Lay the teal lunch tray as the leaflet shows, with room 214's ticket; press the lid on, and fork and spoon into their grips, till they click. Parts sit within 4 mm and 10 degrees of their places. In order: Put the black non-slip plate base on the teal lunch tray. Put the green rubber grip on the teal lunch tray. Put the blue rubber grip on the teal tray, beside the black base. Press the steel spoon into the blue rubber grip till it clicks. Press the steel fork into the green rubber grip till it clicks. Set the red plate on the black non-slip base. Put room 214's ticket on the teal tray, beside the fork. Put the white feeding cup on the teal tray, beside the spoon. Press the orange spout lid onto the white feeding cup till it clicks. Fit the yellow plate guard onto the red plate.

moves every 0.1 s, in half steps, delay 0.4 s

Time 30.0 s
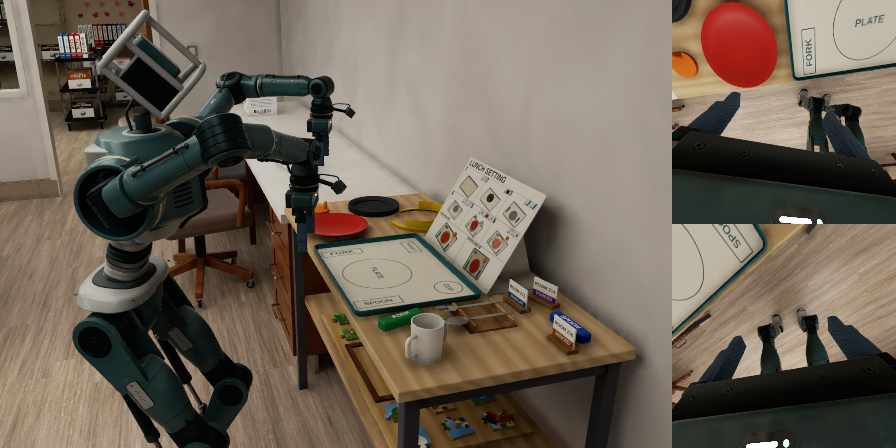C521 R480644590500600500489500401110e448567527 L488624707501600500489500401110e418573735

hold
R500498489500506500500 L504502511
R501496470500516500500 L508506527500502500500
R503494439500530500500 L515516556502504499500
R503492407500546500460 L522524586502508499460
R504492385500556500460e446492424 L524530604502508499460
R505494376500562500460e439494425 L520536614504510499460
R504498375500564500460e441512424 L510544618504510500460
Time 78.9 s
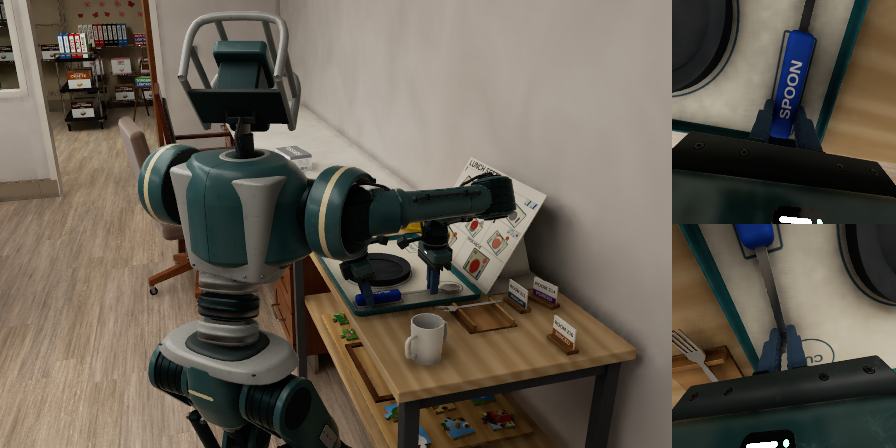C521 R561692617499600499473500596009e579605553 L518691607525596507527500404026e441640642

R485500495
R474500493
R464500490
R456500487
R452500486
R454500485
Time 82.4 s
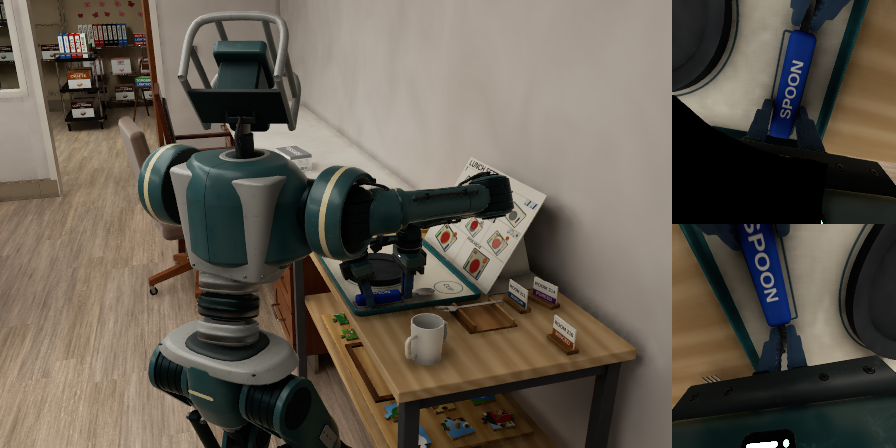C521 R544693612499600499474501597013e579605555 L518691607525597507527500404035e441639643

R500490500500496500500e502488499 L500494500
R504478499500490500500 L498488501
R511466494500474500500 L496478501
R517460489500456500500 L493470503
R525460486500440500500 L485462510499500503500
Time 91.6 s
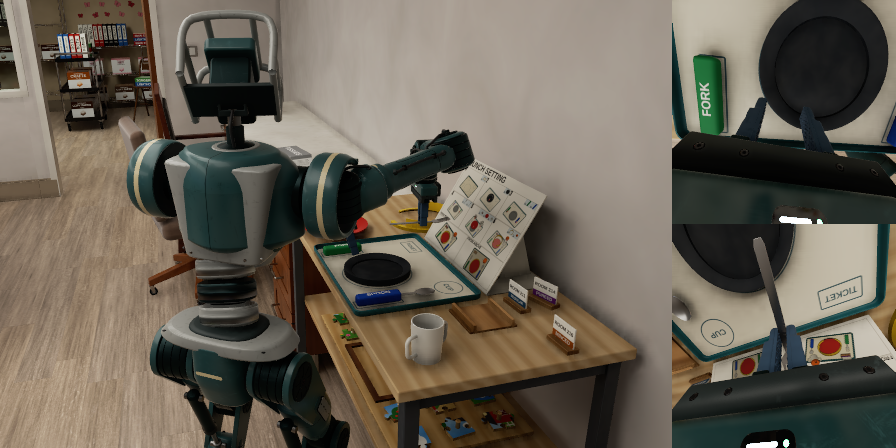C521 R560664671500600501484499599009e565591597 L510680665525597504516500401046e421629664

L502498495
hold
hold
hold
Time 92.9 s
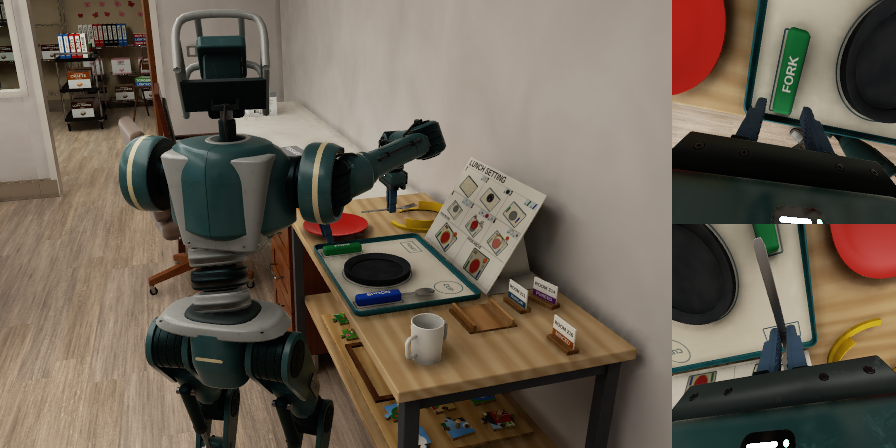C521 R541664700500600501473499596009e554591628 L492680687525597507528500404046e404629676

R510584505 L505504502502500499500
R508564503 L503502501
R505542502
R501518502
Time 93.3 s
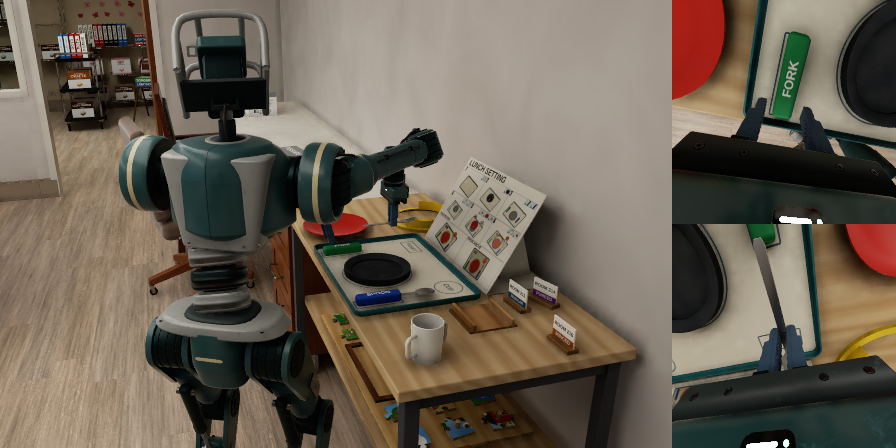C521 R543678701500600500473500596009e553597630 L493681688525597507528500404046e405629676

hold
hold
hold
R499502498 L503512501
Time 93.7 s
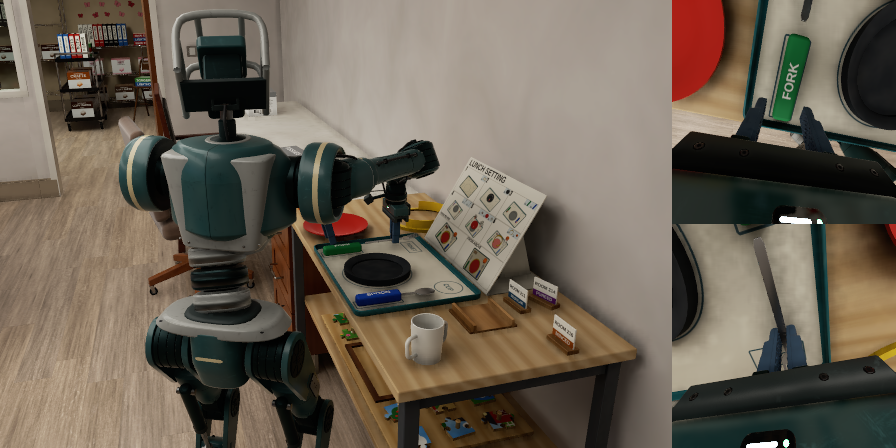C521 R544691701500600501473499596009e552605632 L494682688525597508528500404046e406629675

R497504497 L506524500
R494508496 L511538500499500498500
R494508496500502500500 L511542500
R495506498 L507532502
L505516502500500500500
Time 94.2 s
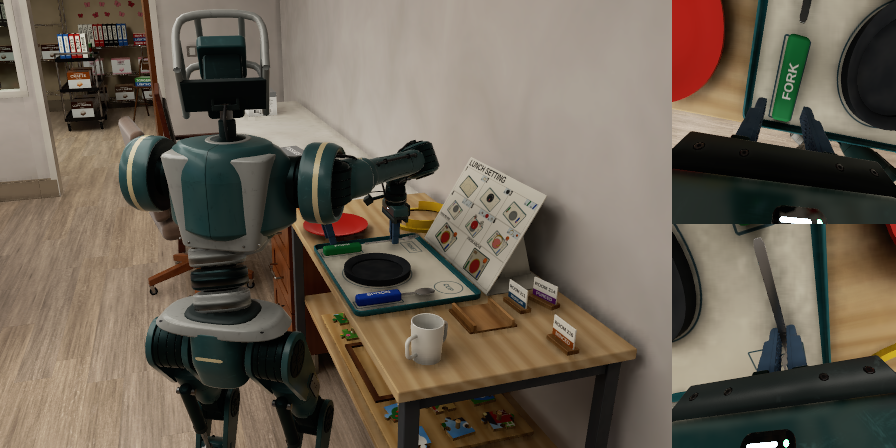C521 R544691701500600501473499596009e552605633 L494682688525597508528500404046e406630675

hold
L500502500
L500500500500500500460
L500500500500500500460
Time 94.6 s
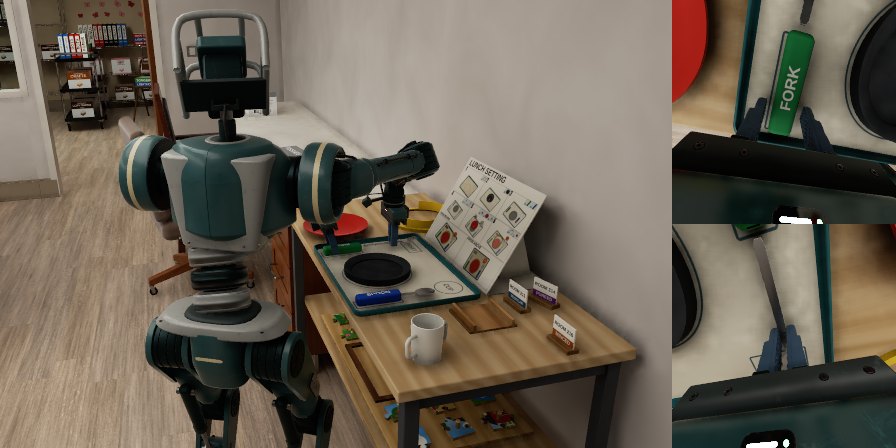C521 R543692700500600501474499596009e552606632 L496690689526596507528500404046e408634673

L500500500500500500460
L500500500500500500465
hold
hold
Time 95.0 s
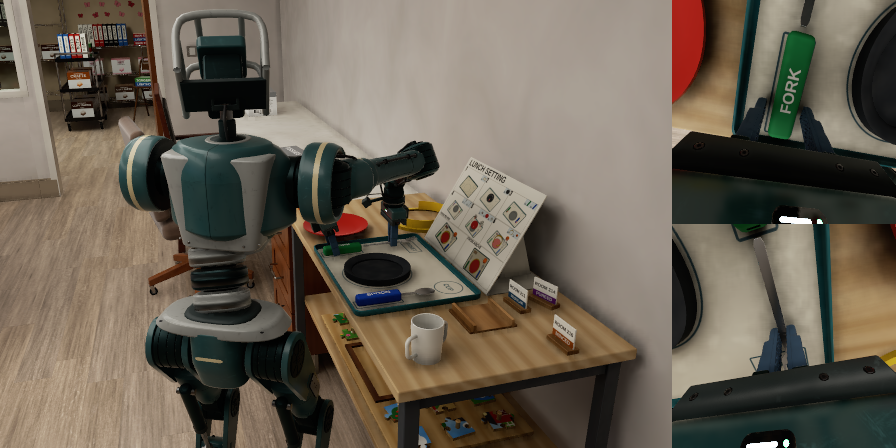C521 R543692700500600501474499596009e552606633 L496691689526596507528500404044e408634673

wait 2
R497502499
R492502497
R488502496
R486500497501498502500
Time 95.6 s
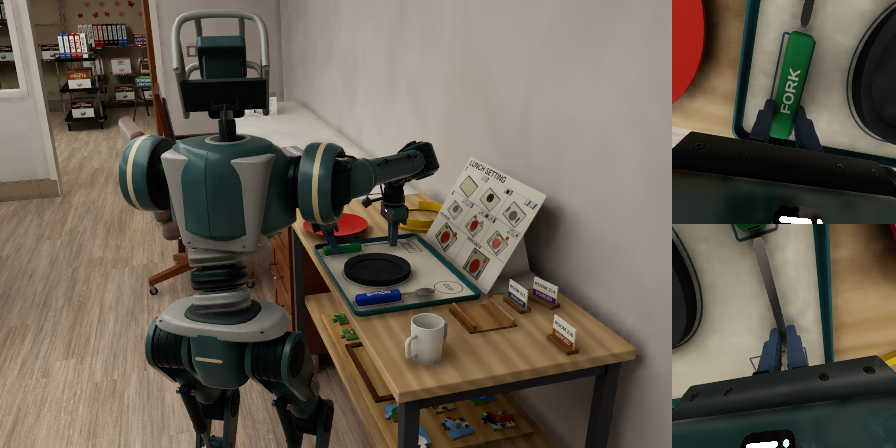C521 R543692700500600501474499596009e552606633 L496691689526596507528500404027e408634673

R488500496
R492500497500500500500
hold
R497500499
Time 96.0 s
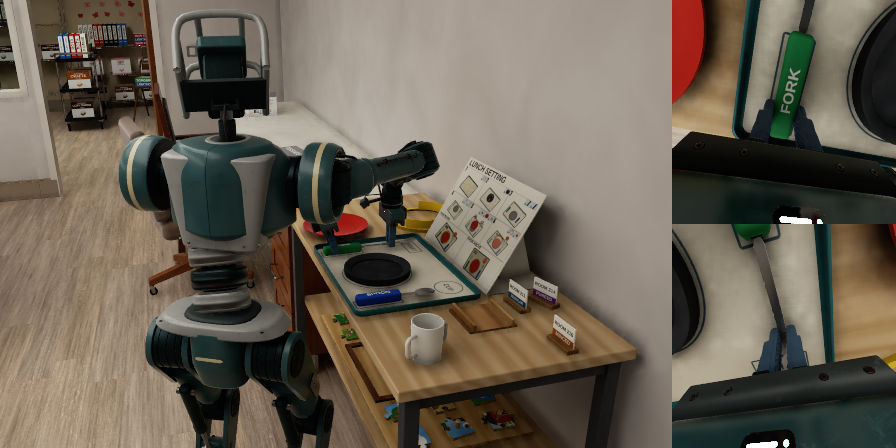C521 R541693700500600501473499596009e552606632 L496691689526596507528500404027e408634673

hold
hold
R493500498
R485500495
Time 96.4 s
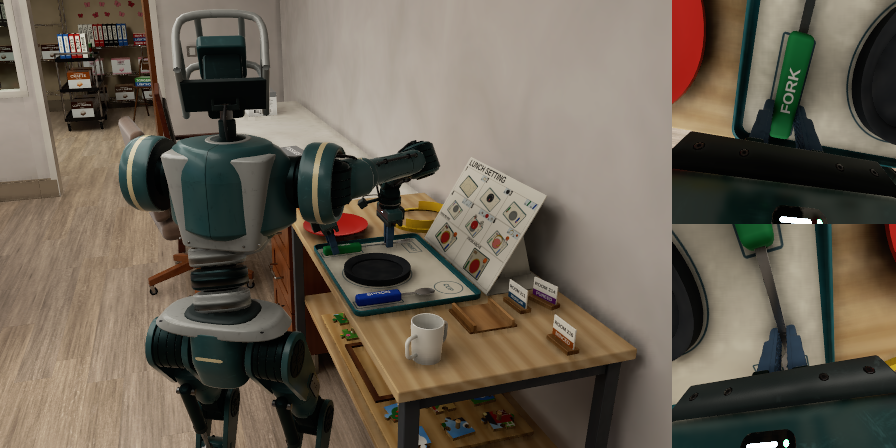C521 R539693699500600502473498596009e552605632 L496691689526596507528500404027e408634673

R474500493
R463500488
R456500487
R451500484
R453500484e492486507
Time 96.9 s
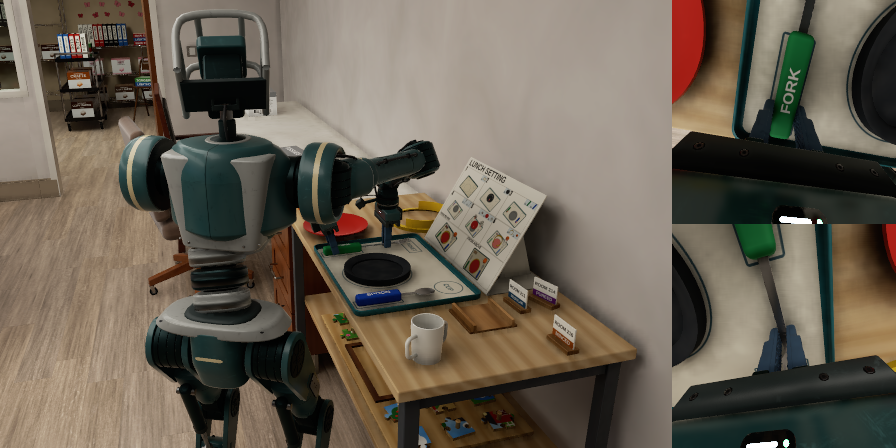C521 R537693699500600502473498596009e552605632 L496691689526596507527500404027e408634673

R456500485 L501500502
R465500487 L505500502
R475500490 L508500503
R485500493 L508500505
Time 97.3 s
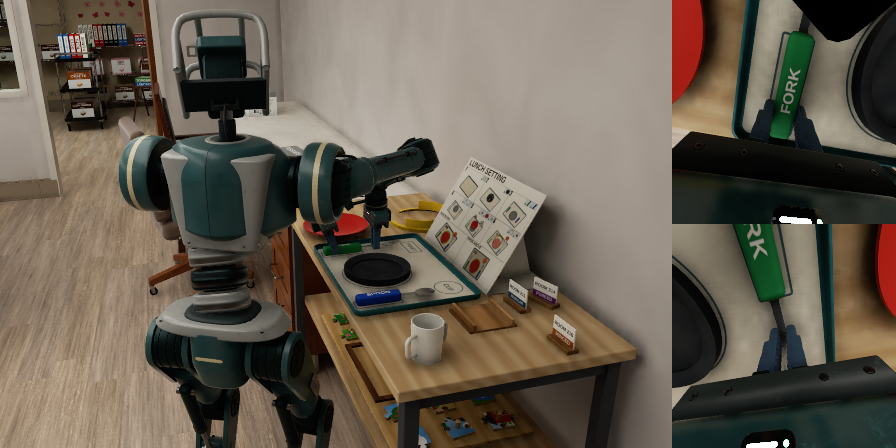C521 R527693696500600502473498596009e552604633 L496691689526596507527500404027e408634673

R483502494 L511500507
hold
R483502494
hold
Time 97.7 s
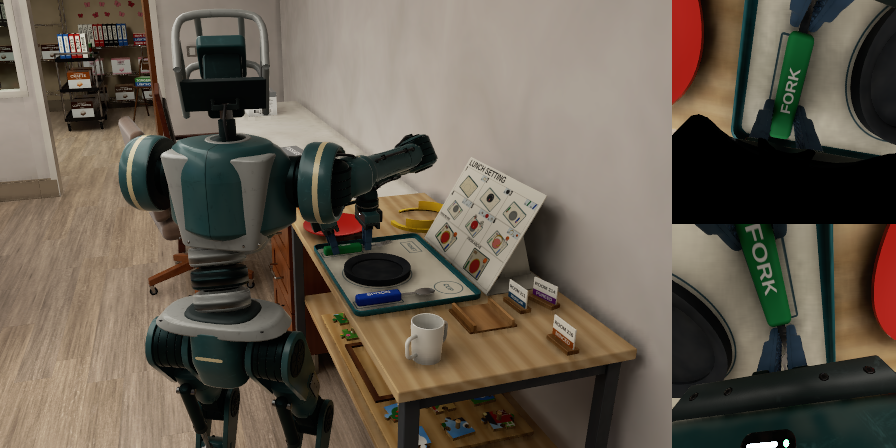C521 R522693694501600502474498596009e550602634 L497691688526596507527500404027e409634672

hold
R485502495 L510502505
R488502496 L506502504
R492502497 L503500503
R497500497 L499500503
R501500497 L496500501
R504500500 L496500501
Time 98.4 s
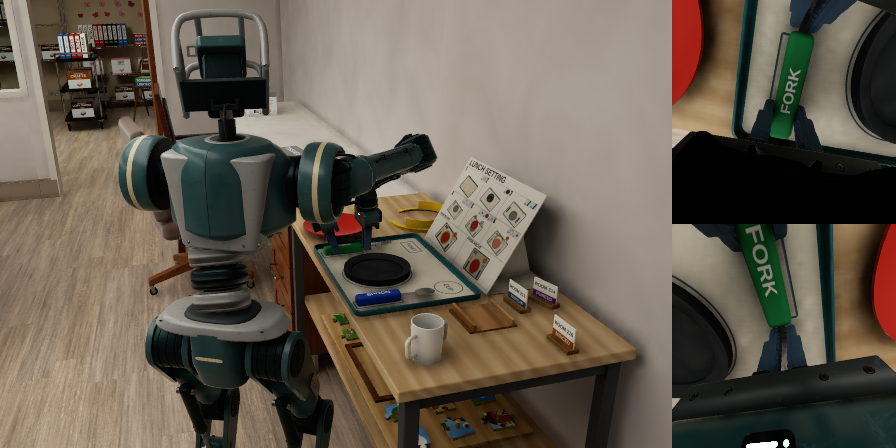C521 R522693694502600503474498597009e550601634 L497691689525597506526499404027e409634672

hold
L496500501500498500500
hold
hold
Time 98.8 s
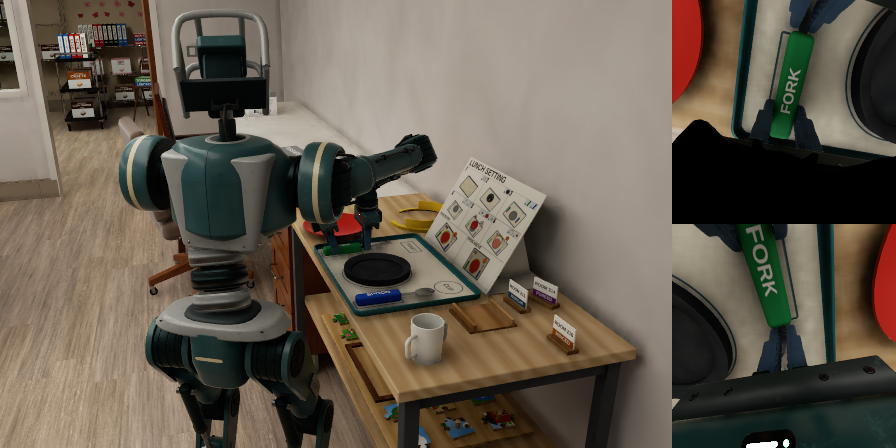C521 R522693694500600502473498596009e550602634 L496691688525596507527499404027e409634673

R504500500 L497500503
R503500501
R501500502500498500500 L498500505
R499500503 L498500505500496500500
hold
R500500500500500500516 L500500504500498500519
hold
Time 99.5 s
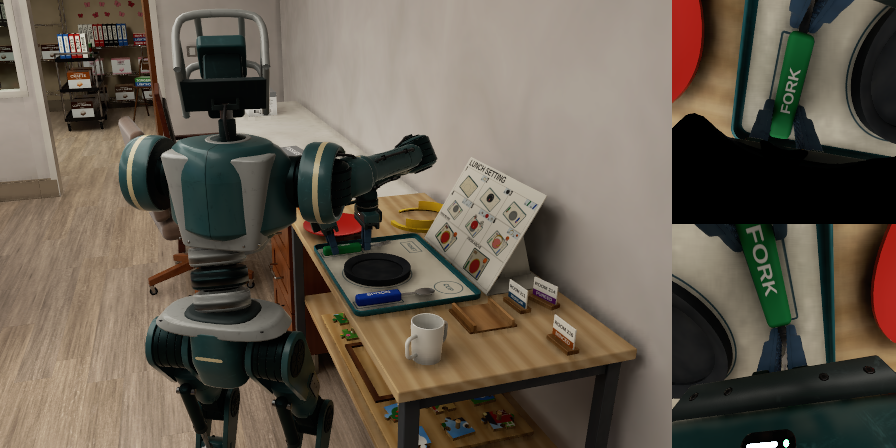C521 R521693694500600501473498596009e550602634 L496691688526596507527499404027e408634673

hold
hold
hold
hold
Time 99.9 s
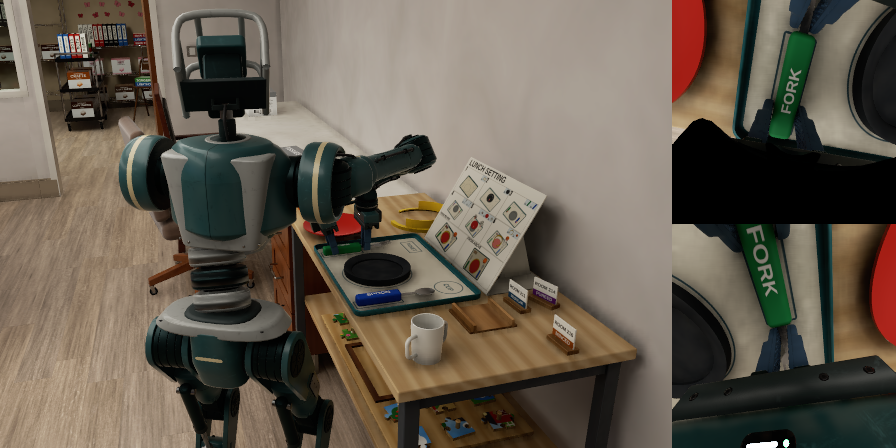C521 R521693694500600501472499596016e550602634 L496691689525596507528499404033e408634673

hold
R504492499 L497494499
R509480495 L497484499
R525460486500504500500 L495466504504504500500
R543442477500506500500 L491454510510508498500
R561430468500510500500 L485452523523518498500
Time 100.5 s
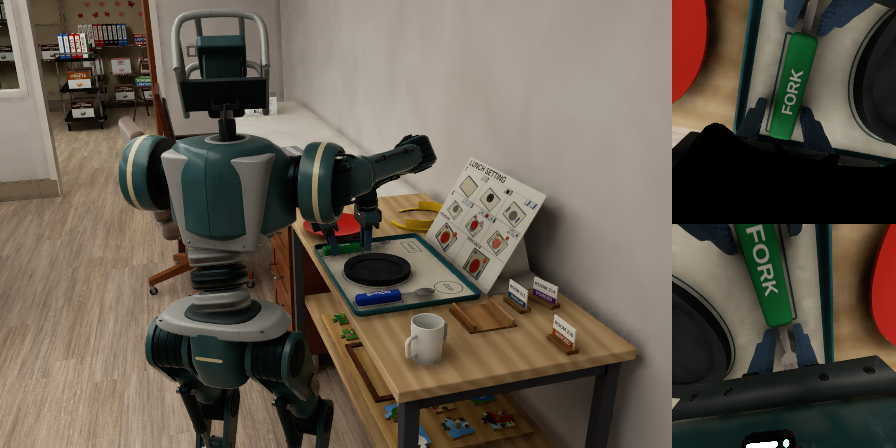C521 R521693694500600502472498596025e550602634 L496691689525596507528499404046e408634673

R571426462497512499529 L479458536536528499500
R581430459497512499500 L473470549549534501500e459468522
R587434454497512499500 L469484554556538502474
R590446451497512499500e534480425 L468498557560540507500
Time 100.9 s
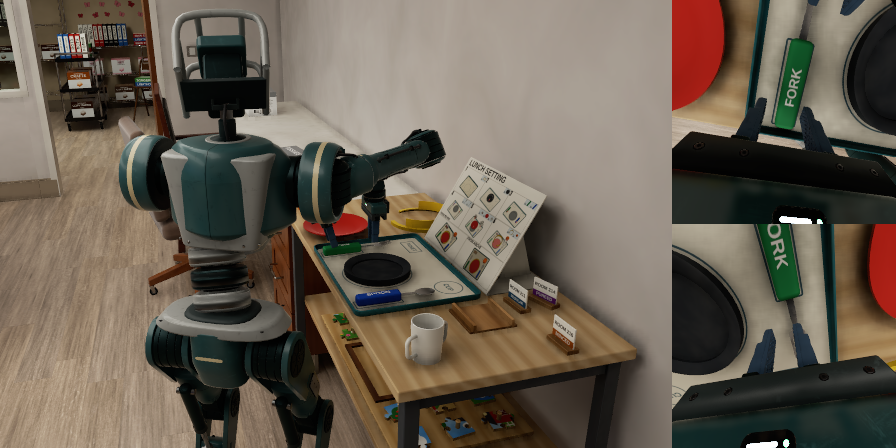C521 R530680690500600502477498597025e557595626 L494682691527595514522508403046e405630675

R593458452500514500500 L467510555562538511500
R593472452500514500500 L469522553558534512500
R587482454497514499500 L473526547552528513500
R566488464497510499500 L479522534538520511500
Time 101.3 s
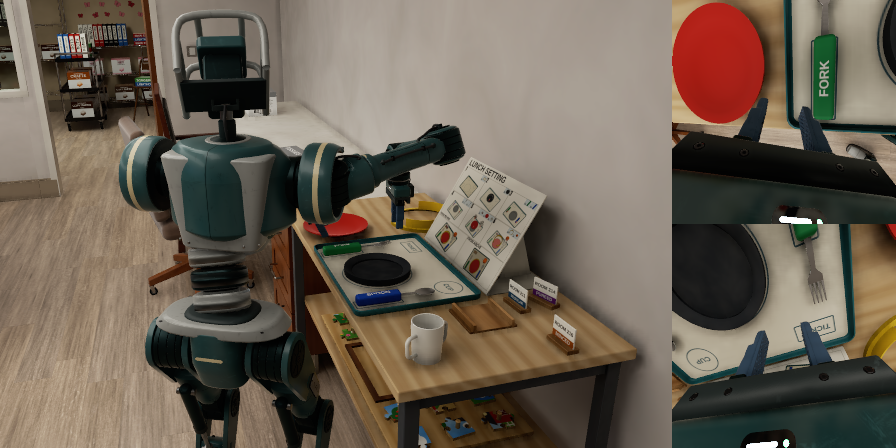C521 R546668681500600501485499599049e564592614 L488678701532586539498542409038e397625679

R543494477499506498500 L486514520524512508500
R520498490 L493508509512506504500
hold
L501500502
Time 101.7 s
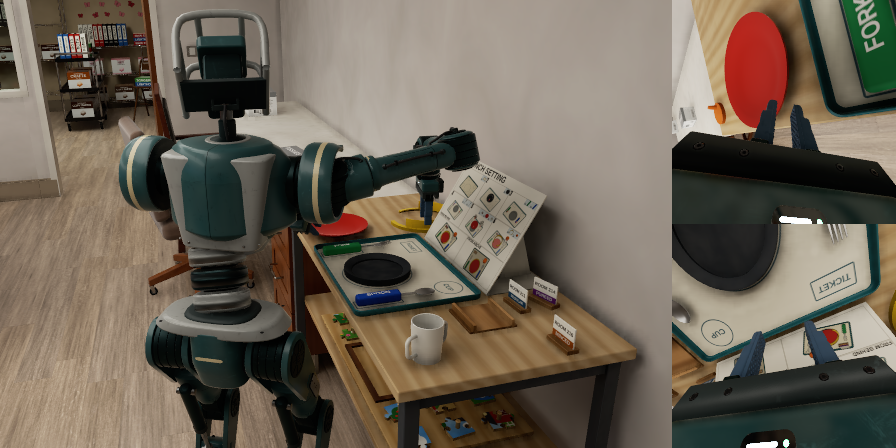C521 R566662671500600500496500600054e570592597 L481683712537567564472574439020e389625680

hold
hold
L502504506
R500500500 L506510511
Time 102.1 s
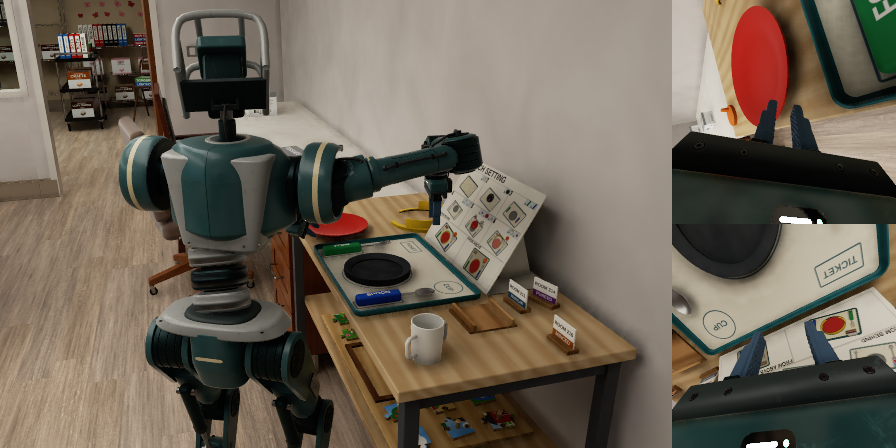C521 R569661669501600500497500600054e571592596 L480684713538564567469577444020e388626679

L511516517
L516522524
L516522526
L513520523
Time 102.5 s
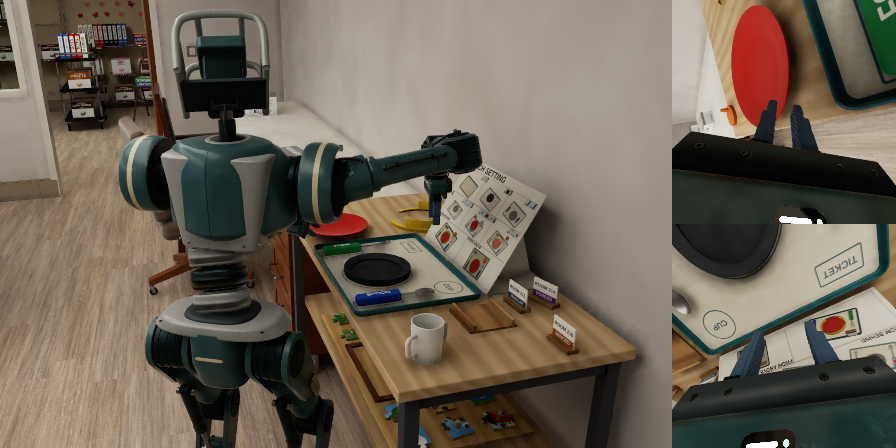C521 R569661669501600500497500600054e571592596 L481684715538564567469577444020e389626679

L508514514
L504508509
hold
hold
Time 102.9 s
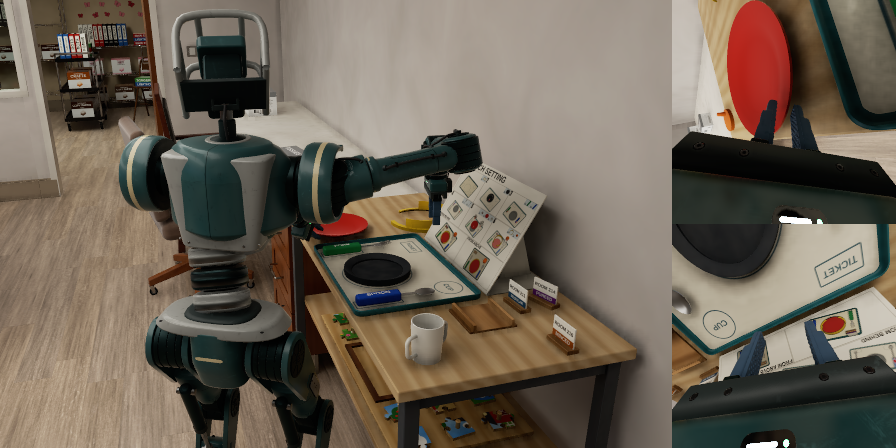C521 R569661669501600500497500600054e571592596 L484688719538564567469577443020e393628678

L502500499500500500480
hold
L500500500
hold
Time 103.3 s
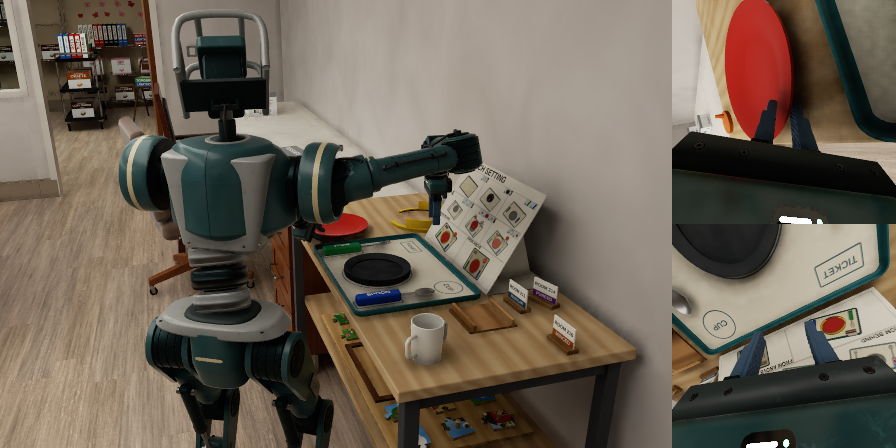C521 R569661669501600500497500600054e571592596 L485690721538564567469577443020e394629678

hold
hold
R507498485500506500500 L499500498502500499500
R516492462500512500500 L500494500507500495500
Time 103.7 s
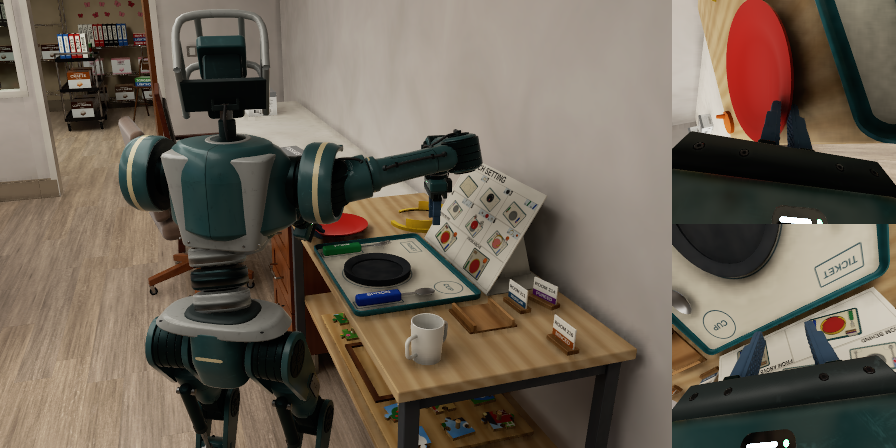C521 R569661669501600500497500600054e571592596 L485690721538564567470577444010e394629678

R529484429500522500500 L500484500514500492500
R539478406500530500500 L499474498520500490500e489504500
R550476394500536500500 L500464494521502488500e485500501
R555476391500538500500 L503456486517506489500
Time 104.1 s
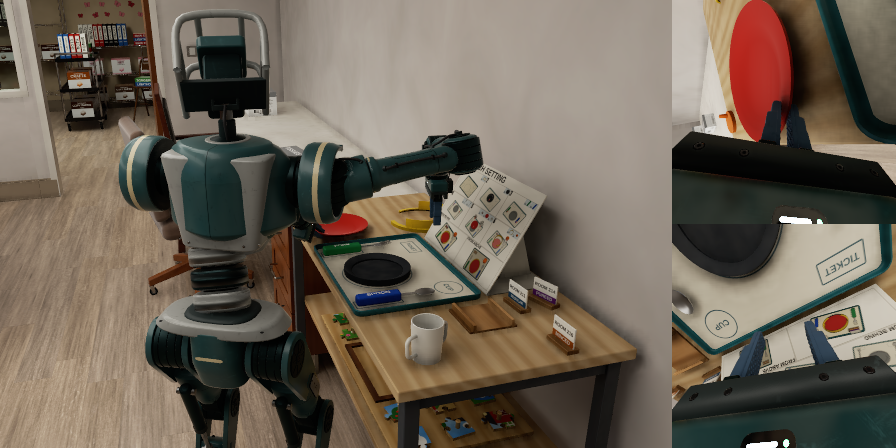C521 R570661667501600500500500600054e571592595 L485689721539561569471579447009e394630678

R564476392500540500500 L510452469509514495500
R574476397500540500500 L518448451500522500500
R585474408498540501500 L523450431494532502500
R593474418498542501500 L526458417493540505500e482456513
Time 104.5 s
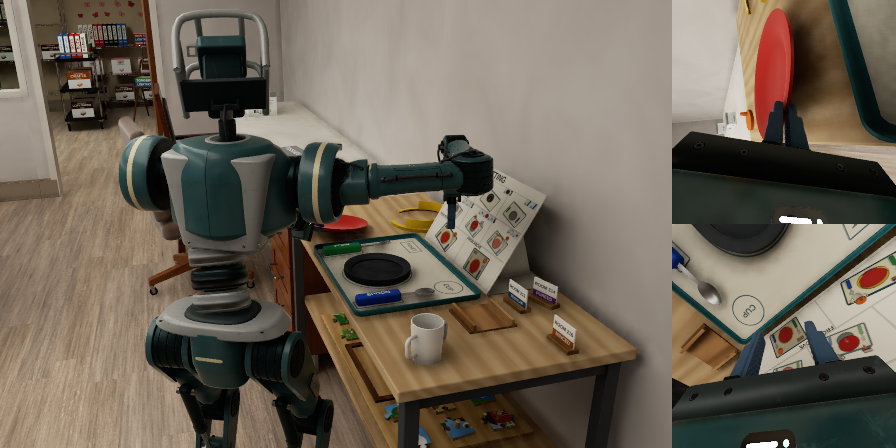C521 R579656647501600501522499597054e573598575 L485683721544545577478589460004e391631677

R600474430500540500500 L528466410496542501500e483462511
R606480441500540500500 L528474410497542499500e488474507
R609496450500538500500 L529486408498544494500e490492502
R609516459500536500500 L529494408501544491500e491504499
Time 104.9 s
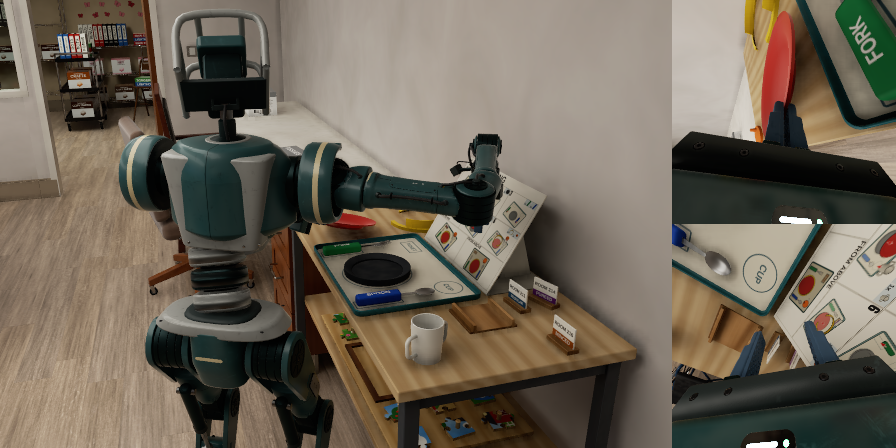C521 R596651626501600501551499586054e570609557 L489673708559547566470588464003e386626679

R599544469499530498500 L527504407504542488500
R586568478499526498500 L526514405505542485500
R561578486499518498500 L525526407506540483500
R538578494499510498500 L524534412507536480500
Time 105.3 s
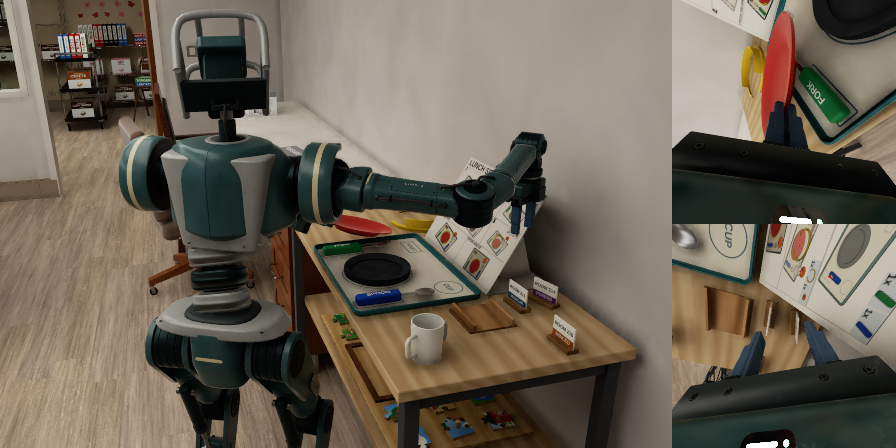C521 R618649614500600501573499568054e570609557 L495668688577547542461588473003e384620681

R519574499501504497500 L521540419507532480500
R509564501501502497500 L518542433506526483500
R502546499 L511536451505516485500
R500528500 L506524470505508490500
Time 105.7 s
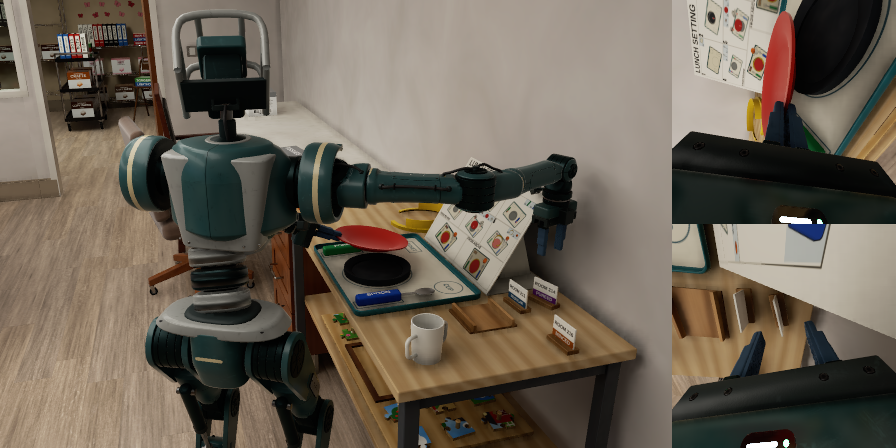C521 R634663609500600500584500555054e572604565 L501673668591537517464593489003e382628679

R500514500 L501510487502504495500
hold
hold
hold
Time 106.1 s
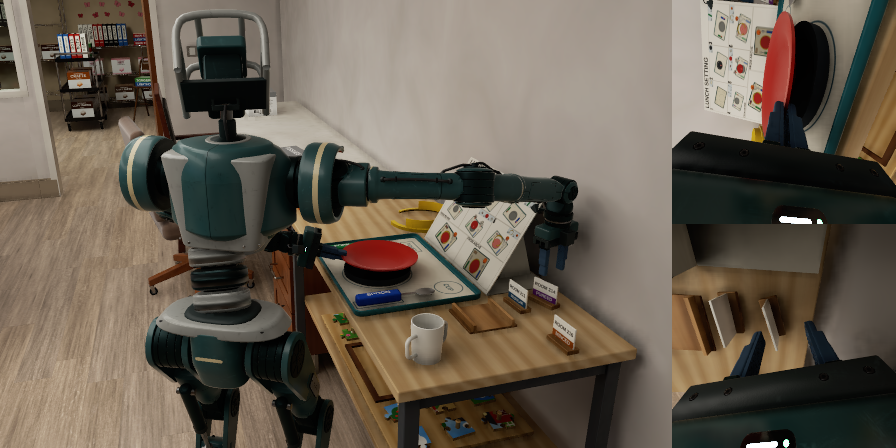C521 R635675609500600501585499553054e573604569 L504681655597526503474597498003e381646670

hold
L500498500500500496500
L499500498
L495502498500500496500
L492500497
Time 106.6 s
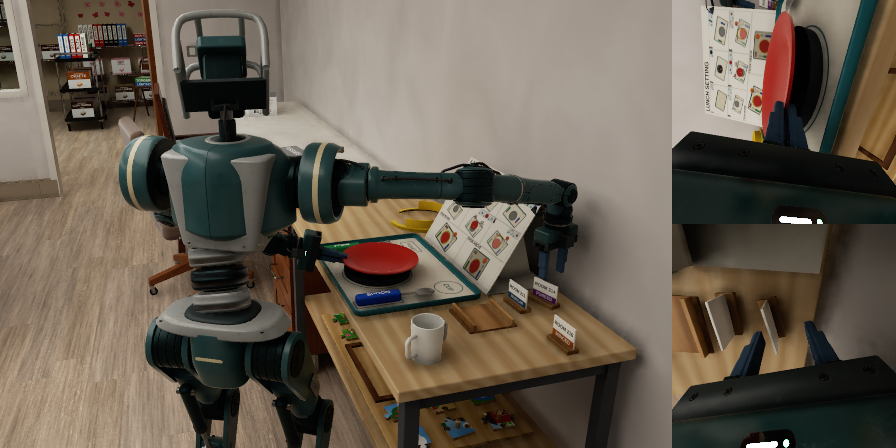C521 R635677609501600501585499553054e573604570 L504682654597525502475597499003e381649668

L492500495499502496500
L496500495498502494500
L497500499
hold
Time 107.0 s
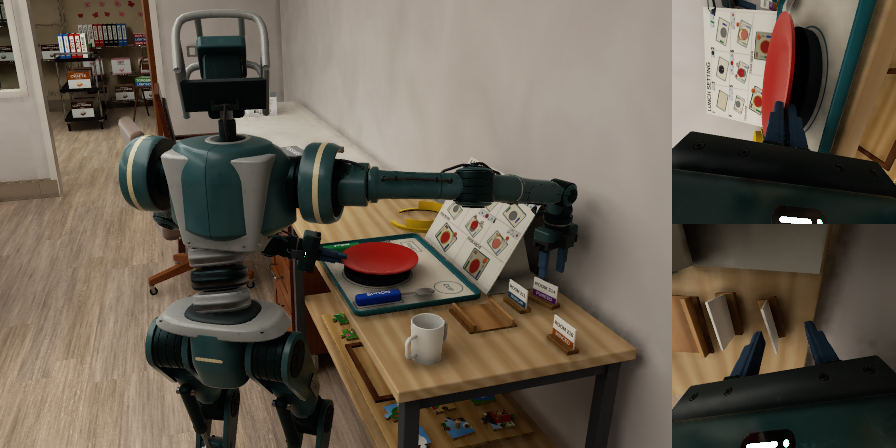C521 R635677609501600501584499553054e573604570 L504682654597524502476597500003e380651667

hold
hold
hold
hold
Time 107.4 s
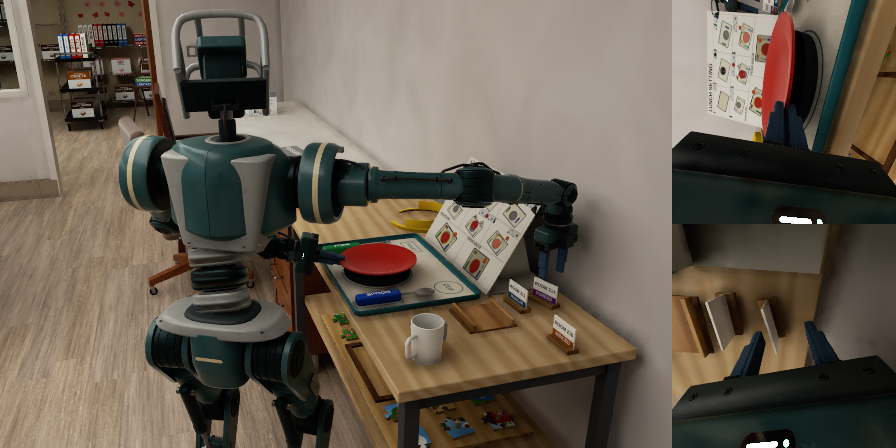C521 R635677609501600501585499553054e573604570 L503683653598522501478598499003e378653665

L501496497
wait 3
L501502502502500499500
L501506502
L500512500
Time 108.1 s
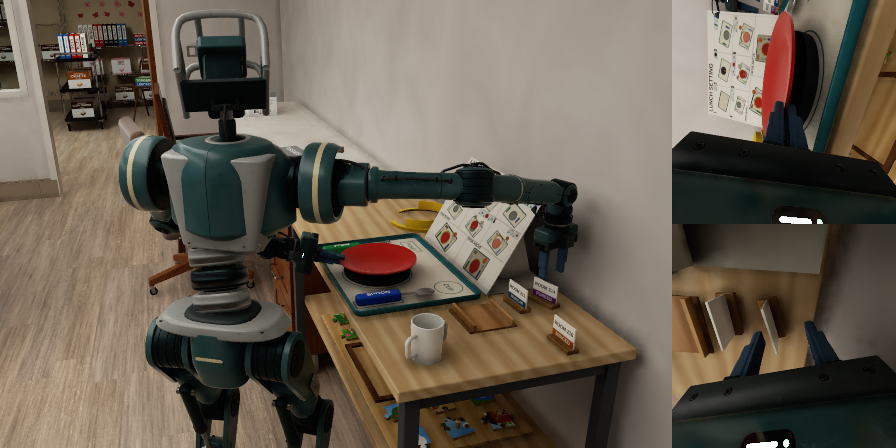C521 R635677609501600501585499553054e573604570 L503682653598522501478598499003e378653665

L499514498500500500500
L500512500
L500508500
hold
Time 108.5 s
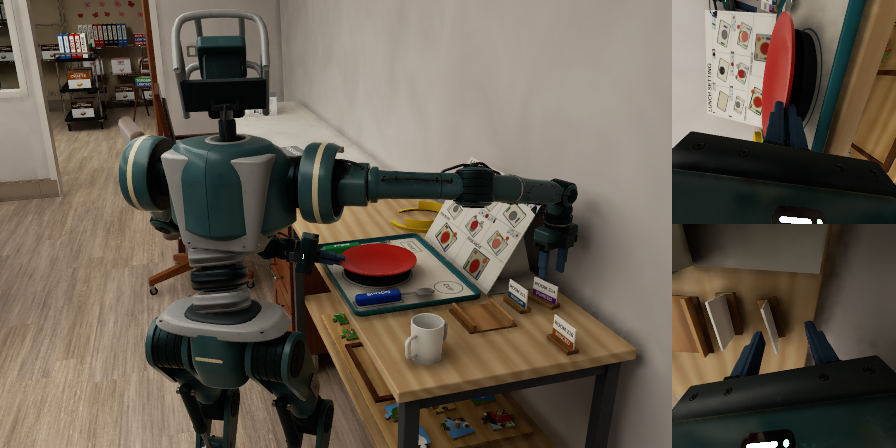C521 R635677609501600501585499553054e573604570 L503683653597523501477597500003e378653665

hold
hold
L500500500500500500510
hold
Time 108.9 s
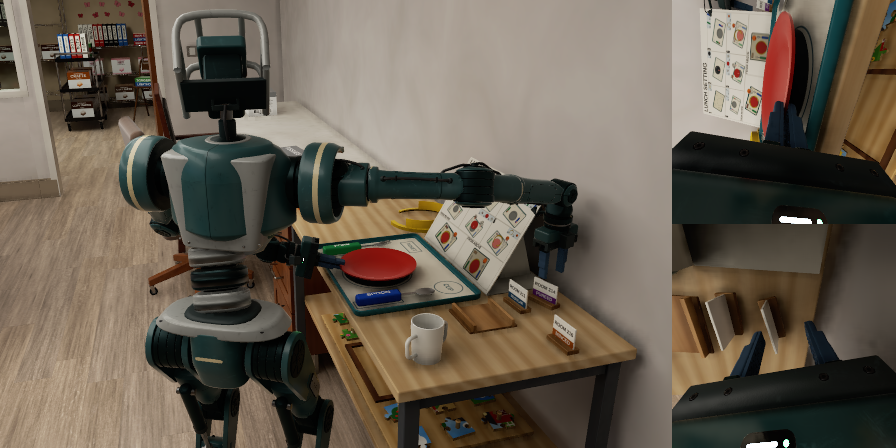C521 R635677609501600501584499553054e573604570 L503686653597523501477597500003e378655664

hold
hold
hold
hold
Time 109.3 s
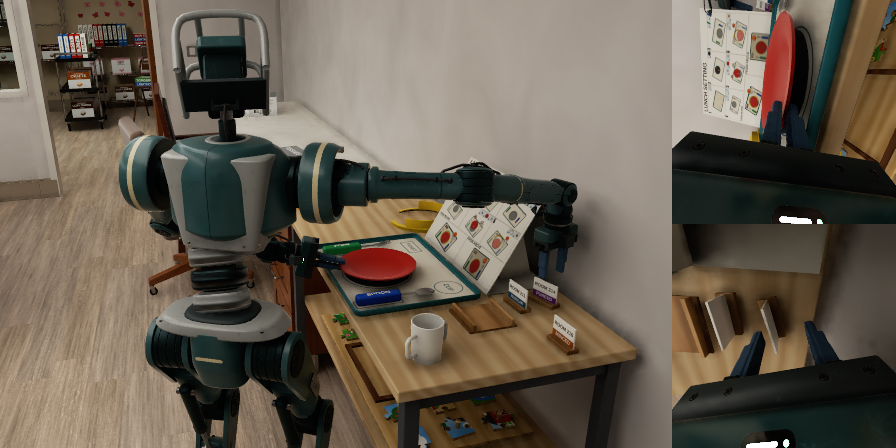C521 R635676609501600501585499553054e573604570 L503686653597524501476597500012e378655664

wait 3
L498502501
hold
hold
R500508500
R502518499
R503532497
R502544495
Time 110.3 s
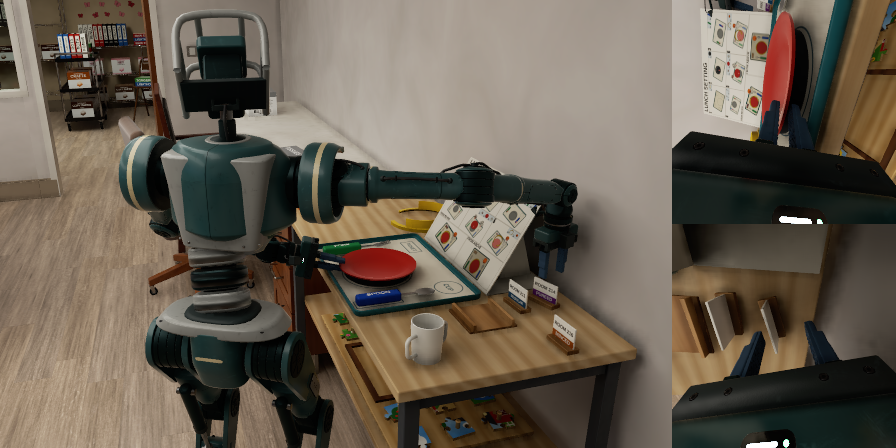C521 R635677609501600501585499553054e573604570 L503686653597523501477597500013e378655663

R502554495
R501556497e500518528
R502546499e500522522
R500536500e500518517
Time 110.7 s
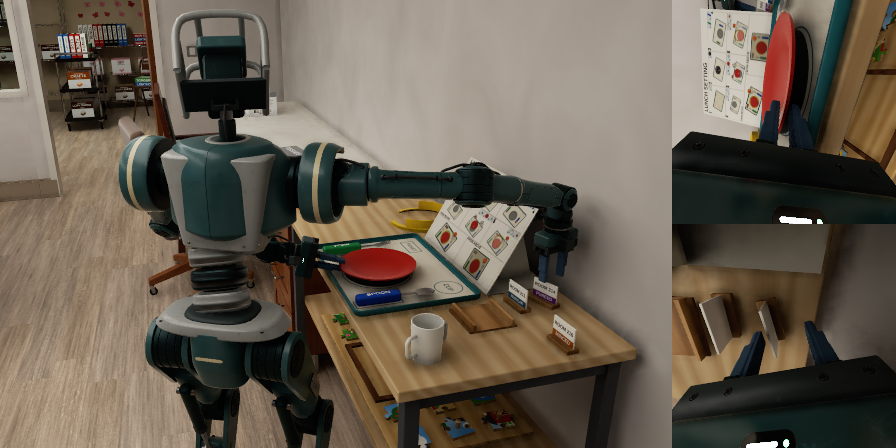C521 R636680608501600501584499554054e573604571 L503686653597523501477597499013e378655663

R500522500e499512509
R501520502499500498460
R501522502498500501460
R501520502500500500460
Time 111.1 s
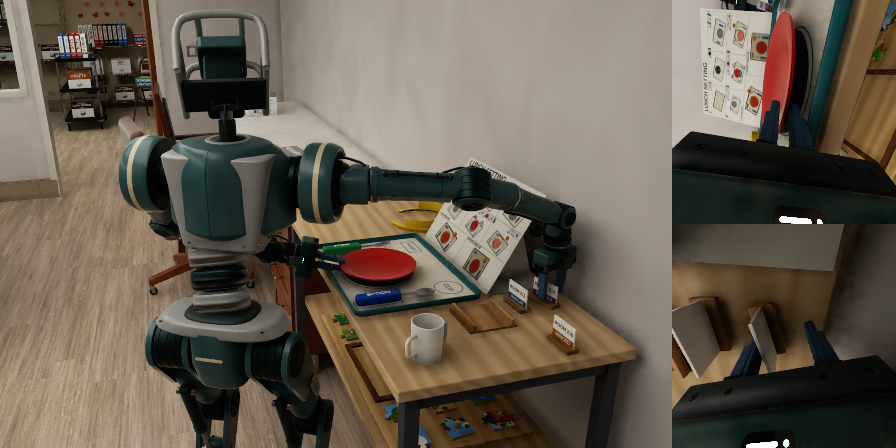C521 R636691607500600500585499553054e573608577 L503686653597523501477597499013e378655663

R503520503501500497460
R503520501501500497466
hold
hold
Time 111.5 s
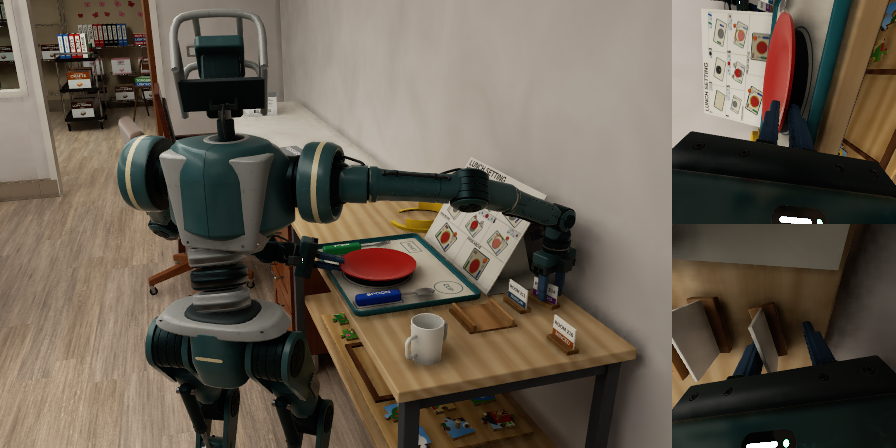C521 R636692607500600499585501553043e573609579 L502686653597523501477597500013e378655663

hold
hold
hold
R499520498500498500540
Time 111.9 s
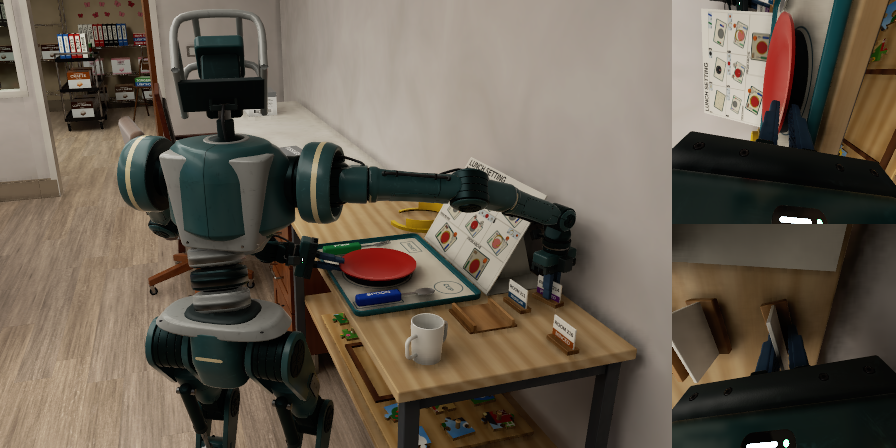C521 R636692608500600500585500553007e573609579 L502686653597523501477597500013e378655663

R499520498502498499540
R499520498500498500540
R497522499500498500540
hold
R500522500
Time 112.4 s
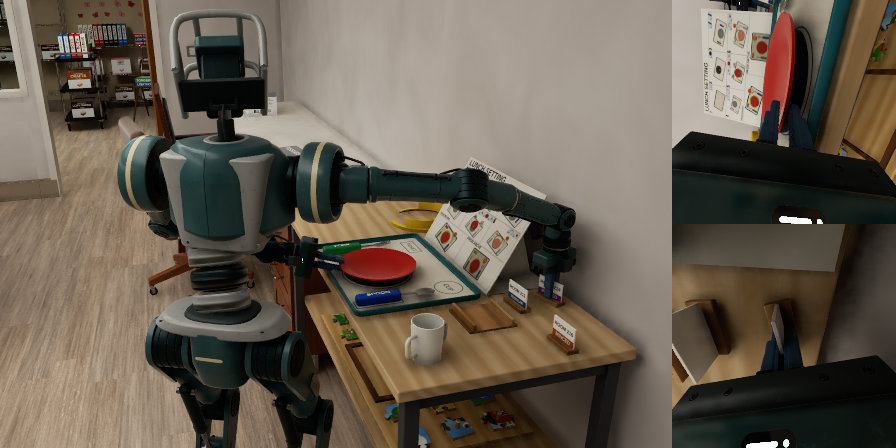C521 R636692608501600500585499552008e573609578 L502686653597523501477597499013e378655663

hold
hold
hold
hold
